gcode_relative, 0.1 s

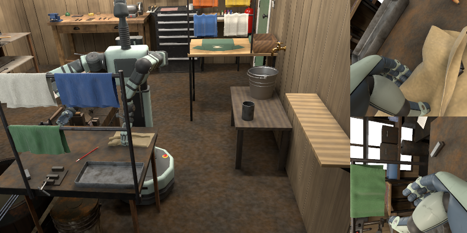R 508 -313 948, 80 39 45, 59 -54 -59, 39, tips 13 14 104, 18 65 105, 3 66 105, -11 66 102. L 438 1 736, -3 1 -100, -98 18 4, 49, tips 13 -9 105, 17 -72 106, 4 -71 105, -11 -70 102. Base. Camera 1969 364 1724, -88 -3 -47, -1 100 -4

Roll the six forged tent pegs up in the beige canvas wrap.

T1 G91 G1 X0.0 Y0.0 Z0.0 A0.0 B0.0 C0.0 S39.6
T2 G91 G1 X0.0 Y0.0 Z0.0 A0.0 B0.0 C0.0 S39.3
T2 M100 (thumb) 1.0 -8.8 -1.0
T2 M100 (index) 0.0 5.7 0.0
T2 M100 (middle) 0.0 2.4 0.1
T2 M100 (ring) 0.0 2.1 0.0
